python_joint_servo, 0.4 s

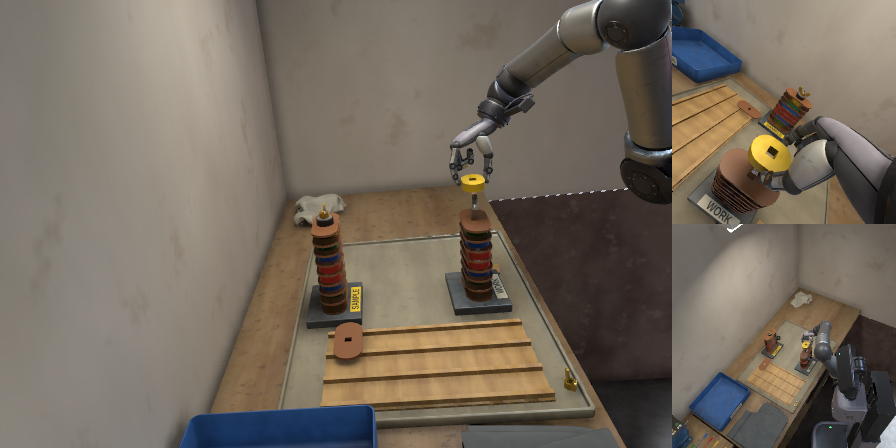R joints 155 -10 -86 129 73 -71 -84, 274 -400 261, 14 26 -96, 87 -49 0, 24, tips 12 13 104, 12 63 105, 5 38 53, -8 36 47. Torso joints 736. Base. Camera 935 432 622, -38 -85 -38, -89 45 -11
arm.servo_j([2.697, -0.169, -1.495, 2.255, 1.277, -1.231, -1.462])
arm.gripper.move(0.024)
arm.move_thumb(0.012, 0.013, 0.104)
arm.move_index(0.012, 0.063, 0.105)
arm.move_middle(0.005, 0.038, 0.053)
arm.move_ring(-0.008, 0.036, 0.047)
torso.move(0.736)
base.move(0.000, 0.000, 0.000)

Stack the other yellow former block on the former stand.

arm.servo_j([2.698, -0.168, -1.502, 2.270, 1.275, -1.226, -1.475])
arm.gripper.move(0.010)
arm.move_thumb(0.013, 0.025, 0.102)
arm.move_index(0.014, 0.051, 0.103)
